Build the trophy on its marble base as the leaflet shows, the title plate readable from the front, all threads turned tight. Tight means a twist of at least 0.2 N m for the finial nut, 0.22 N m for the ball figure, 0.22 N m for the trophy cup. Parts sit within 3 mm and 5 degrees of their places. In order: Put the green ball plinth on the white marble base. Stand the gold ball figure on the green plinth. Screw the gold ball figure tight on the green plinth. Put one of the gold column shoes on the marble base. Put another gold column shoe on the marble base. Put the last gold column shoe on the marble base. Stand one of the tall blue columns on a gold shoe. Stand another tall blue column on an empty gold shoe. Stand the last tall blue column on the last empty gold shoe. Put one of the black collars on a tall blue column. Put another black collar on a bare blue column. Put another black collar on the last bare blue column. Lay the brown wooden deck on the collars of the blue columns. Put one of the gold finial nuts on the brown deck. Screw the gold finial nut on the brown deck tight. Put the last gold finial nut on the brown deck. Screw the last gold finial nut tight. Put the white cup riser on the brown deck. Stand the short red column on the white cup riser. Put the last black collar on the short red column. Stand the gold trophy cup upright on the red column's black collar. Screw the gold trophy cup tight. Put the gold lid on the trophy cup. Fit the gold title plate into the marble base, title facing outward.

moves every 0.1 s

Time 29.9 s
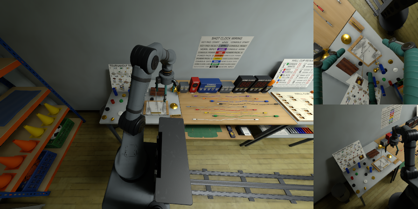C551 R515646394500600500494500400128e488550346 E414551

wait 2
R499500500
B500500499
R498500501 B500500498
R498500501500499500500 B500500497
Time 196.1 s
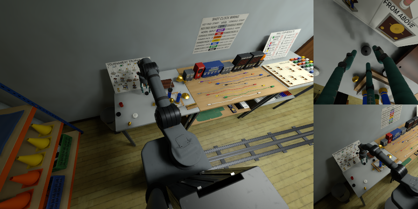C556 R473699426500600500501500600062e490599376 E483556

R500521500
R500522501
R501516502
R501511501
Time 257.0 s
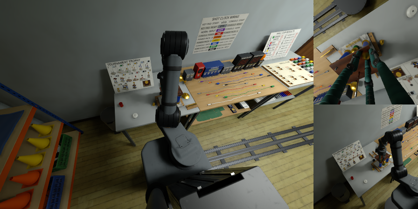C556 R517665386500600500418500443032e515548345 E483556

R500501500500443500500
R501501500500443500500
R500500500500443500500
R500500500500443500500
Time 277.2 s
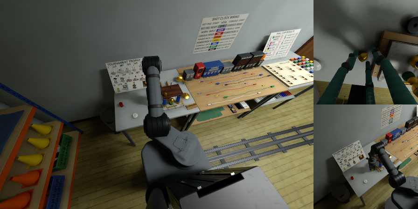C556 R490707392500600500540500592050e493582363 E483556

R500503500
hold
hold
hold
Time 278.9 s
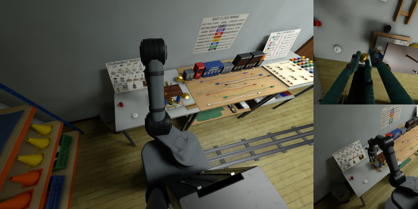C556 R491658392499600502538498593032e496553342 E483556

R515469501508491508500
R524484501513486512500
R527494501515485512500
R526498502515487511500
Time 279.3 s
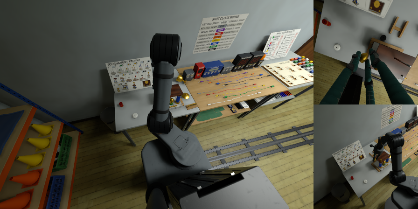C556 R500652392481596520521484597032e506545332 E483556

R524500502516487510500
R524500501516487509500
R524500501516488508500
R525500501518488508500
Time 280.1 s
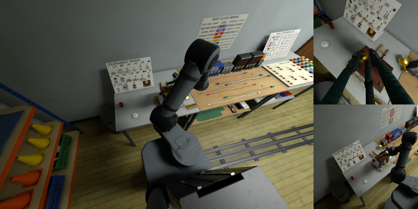C556 R523651393447564555498434575032e537551333 E483556

R532499501526489506500
R531498500527490506500
R530498500527492505500
R530499500527494504500
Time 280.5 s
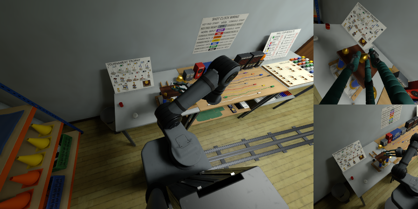C556 R536650393434535567496410543032e564567335 E483556

R530499500528495504500
R529502500527496504500
R527509500525498504500
R520516500519499503500
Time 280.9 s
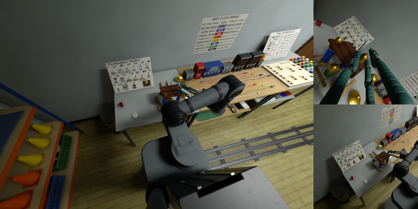C556 R548653393430504571500400506032e584590335 E483556

R510521500510500501500
R503517500503501500500
hold
hold
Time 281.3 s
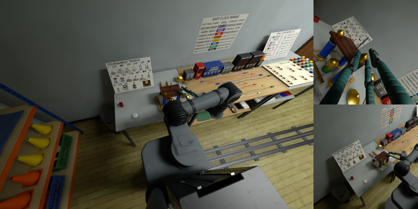C556 R550658393430499571501400500032e589602335 E483556

R499500500
hold
hold
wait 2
R500502500501500501500
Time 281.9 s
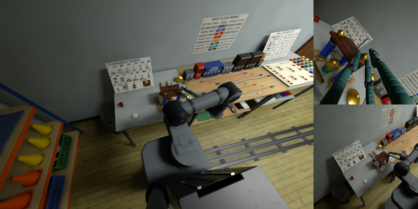C556 R550658393430500571501400500032e589601335 E483556

R500504501
R500505501500500502500
R500505501
R499505500
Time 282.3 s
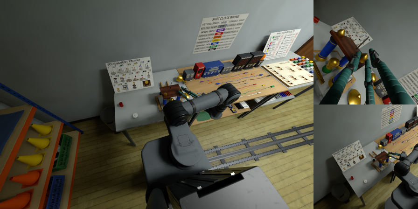C556 R550660393430498571503400500032e590604336 E483556

R499505500
R500506500
R500506501
R500505500
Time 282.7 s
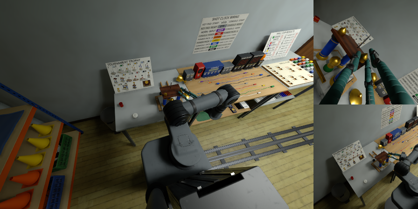C556 R550662393430497571503400500032e590606336 E483556

R500505500
R500500500
hold
hold
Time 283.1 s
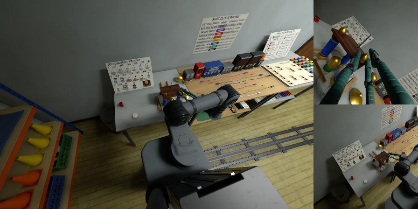C556 R550663393430498571503400500032e590606336 E483556

hold
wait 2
R499500500500500500511
hold
hold
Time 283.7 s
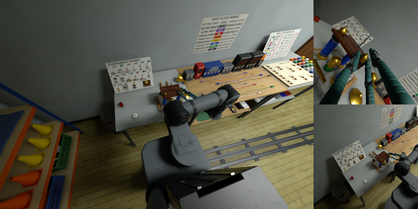C556 R550663393430498571503400500037e590606336 E483556

hold
R503499498
R510496491
R514489486
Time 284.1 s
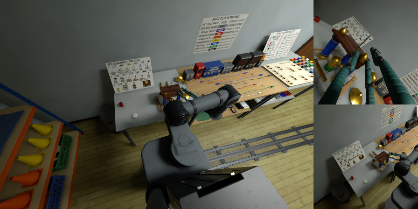C556 R552662391430498571503400500043e592606334 E483556

R511475489500500498500
R505467495499499494500
R499473500498499486500
R496485503496498479500
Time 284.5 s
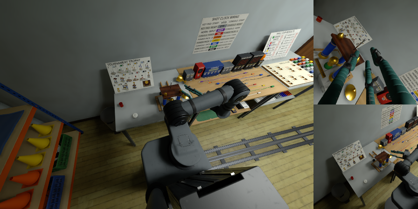C556 R554651388430507571492400502043e588589330 E483556

R496495504495497476500
R496501505495496476500
R496503505495496476500
R496503504494495475500
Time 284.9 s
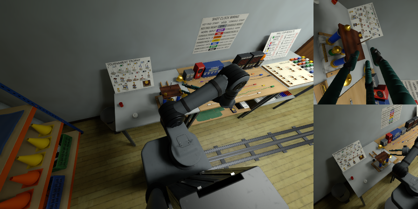C556 R552650390435538566457410508043e573571331 E483556

R496504503493493475500
R496504503493492476500
R497504503493491476500
R497503503492490477500
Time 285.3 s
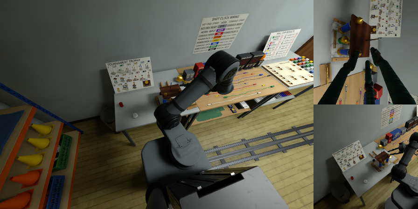C556 R551652391447566553426433509043e556559332 E483556

R497502503491489478500
R497503503491489478500
R497503503491488478500
R497503503490488479500
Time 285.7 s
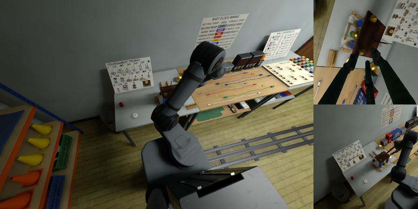C556 R550653393465587535408462501043e541553335 E483556

R498502503489487480500
R498502503488486481500
R497502502487486482500
R497503502487487484500
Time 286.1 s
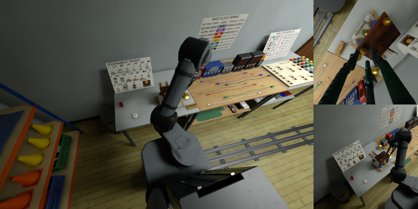C556 R549654394487598513402489486043e531552341 E483556

R498504502489490487500
R500504501492493491500
R500503500496496495500
hold
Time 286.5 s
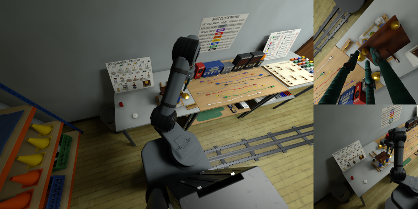C556 R549655394500600500403500475043e527554346 E483556

hold
hold
hold
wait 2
R501509499
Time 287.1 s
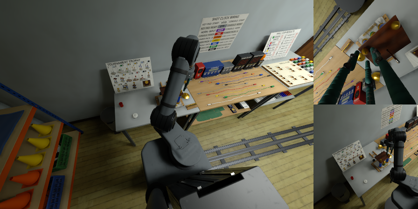C556 R548655394500600501403500475043e526554346 E483556

R501518498
R501521499
R500519500500500500473
R500511500
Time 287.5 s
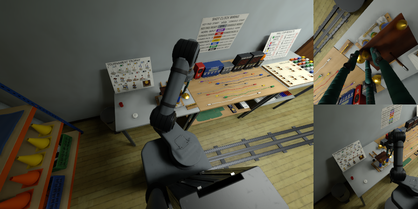C556 R549664394500600500403500475042e528558349 E483556

R500503500500500500500
hold
hold
hold
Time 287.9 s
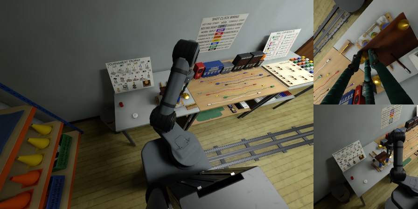C556 R549664394500600500403500475027e528558349 E483556

hold
hold
R500500500500504500500
R500500500500524500500
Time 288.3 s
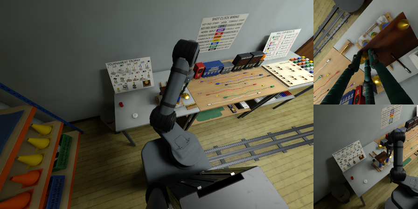C556 R549664394500600500403500477026e528558349 E483556

R500500500500545500500
R500500500500555501500
R500500500500557501500
R500500500500557500500e496505497
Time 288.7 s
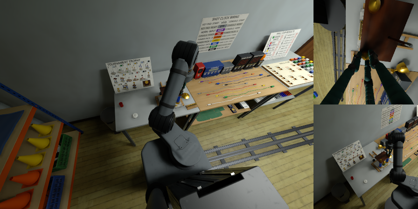C556 R549664394500600500414500550026e527559349 E483556

R500500500500558500500
R500500500500558500500
R500500500500557500500
R500500499501557501500
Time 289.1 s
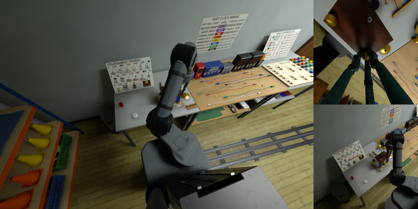C556 R549664394500600500483500598026e526561348 E483556

R500500499501557500500
R500500500500558500500
R500500500500558501500e498506497
R500500500500557500500
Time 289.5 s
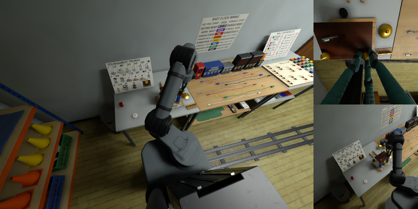C556 R549665394500600500564500577026e525563347 E483556

R500500499500557500500
R500500499501557500500
R500500499500557500500
R500500499500557501500
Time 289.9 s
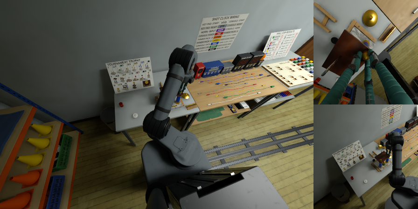C556 R549665394500600500600500501026e525565347 E483556

R500500499500553501500
R500499499500534500500
hold
R500499499500502500500
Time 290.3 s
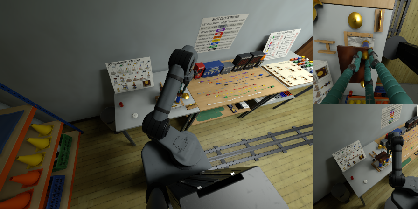C556 R549665394500600500588500452026e525566346 E483556

hold
R500499499500499500510
R500499499500499500507
hold
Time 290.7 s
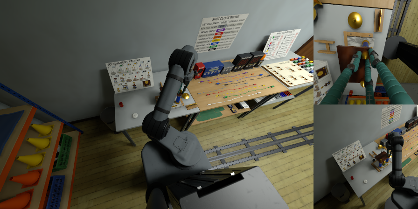C556 R549664394500600500588500452033e525565346 E483556

R500500501
R500501501500496500500
R500500500500475500500
R500500500500453500500
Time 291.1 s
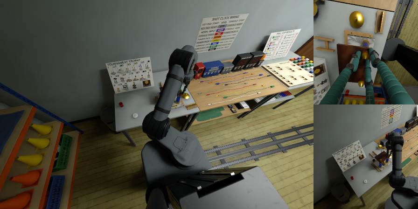C556 R549665394500600500594500466033e525565346 E483556

R500500500500443500500e500500500
R500500501500441500500
R500500500500441500500
R500500500500441500500
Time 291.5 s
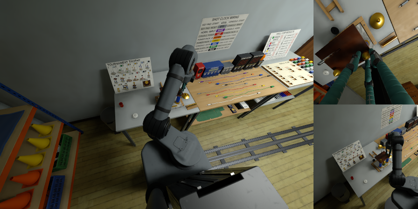C556 R549665394500600500586500550033e525565347 E483556

R500500500500441500500
R500500500500441500500
R500500500500441500500
R500500500500442500500
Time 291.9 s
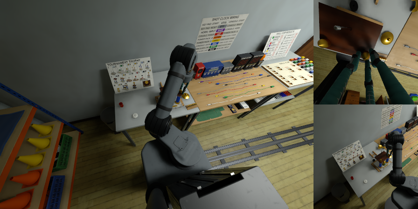C556 R549665394500600500515500599033e526562348 E483556

R501501500500442500500
R500500500500441500500
R500500501500441500500
R500500500500442500500
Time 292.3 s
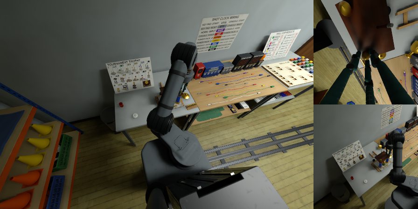C556 R549665394500600500433500574033e527560349 E483556

R500500500500441500500e501499500
R500500500500441500500
R499500500500441500500
R500500500500441500500
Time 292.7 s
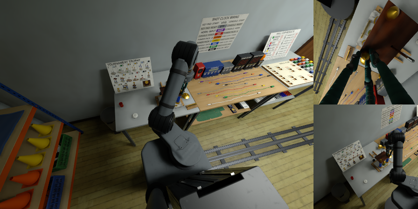C556 R549665394500600500400500495033e528559349 E483556

R501500500499441500500
R500500500499446500484
R500501500500466500500
hold
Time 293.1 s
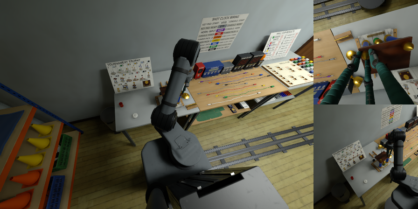C556 R549665394500600500430500429027e529557350 E483556

hold
hold
R500500500500500500500
R500500500500504500500
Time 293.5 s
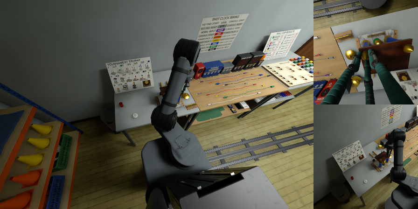C556 R549665394500600500430500428025e529557350 E483556

R500500500500525500500
R500500500500547500500
R500500500500556500500
R500500500500558500500
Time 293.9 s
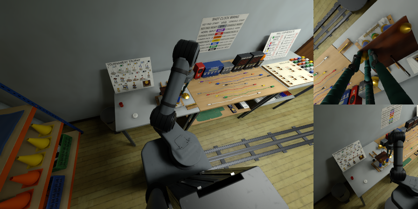C556 R549665394500600500402500478025e528558350 E483556

R500499500500558500500e496505497
R500499500500558500500
R500499500500559500500
R500499500501559501500
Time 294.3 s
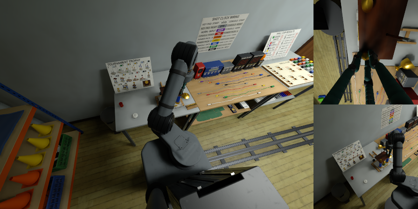C556 R549665394500600500421500562025e527560349 E483556

R500499500501559501500
R500499500500559500500
R500499500500558500500
R500499500500558500500
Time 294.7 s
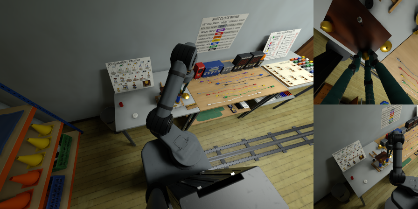C556 R549665394500600500498500600025e526561348 E483556

R500499500500558500500e496506496
R500499500500559500500
R500499500500559500500
R500499500501559500500
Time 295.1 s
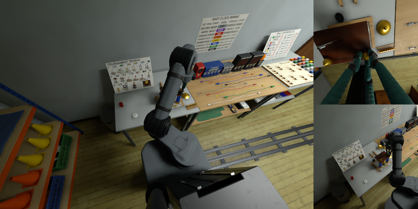C556 R549665394500600500576500565025e525564347 E483556

R500499500501558500500
R500499500501554501500
R500499500500534501500
R500499500500512500500
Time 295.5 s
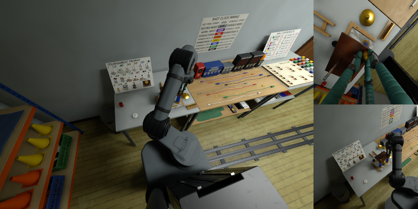C556 R549665394500600500600500498025e525565347 E483556

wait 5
R500498500
hold
hold
R500498500500500500510
R500498500500500500507
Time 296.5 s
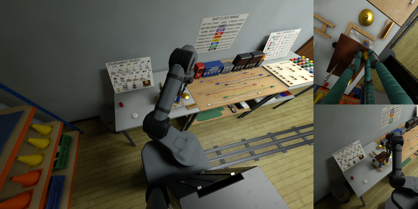C556 R549665394500600500600500497026e525565347 E483556

hold
hold
R500501500500487500500
R500500500500464500500
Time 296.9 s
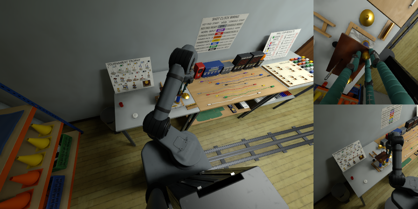C556 R549664394500600500600500504032e525565347 E483556

R500500500500447500500
R500500499500442500500
R500500500500441500500
R500500500500441500500e502499502
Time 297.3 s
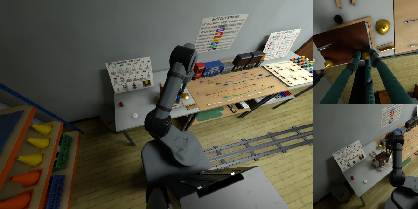C556 R549664394500600500564500577032e526562347 E483556

R500500500500441500500
R500500500500442500500
R500500500500442500500
R500500500500441500500
